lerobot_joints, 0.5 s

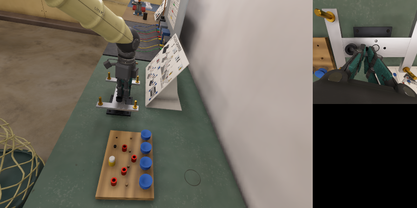R joints 134 7 36 91 -35 -57 66, 774 12 954, -1 0 -100, 38 93 0, 8. Torso joints 538. Camera 762 -584 1390, 21 75 -62, 98 -13 17
{"j1.pos": 134.1, "j2.pos": 7.0, "j3.pos": 35.7, "j4.pos": 91.5, "j5.pos": -35.1, "j6.pos": -57.0, "j7.pos": 66.1, "grip.pos": 7, "t1.pos": 537.6}

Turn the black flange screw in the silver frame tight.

{"j1.pos": 133.1, "j2.pos": 8.0, "j3.pos": 37.5, "j4.pos": 91.1, "j5.pos": -37.3, "j6.pos": -58.2, "j7.pos": 57.7, "grip.pos": 21, "t1.pos": 537.6}
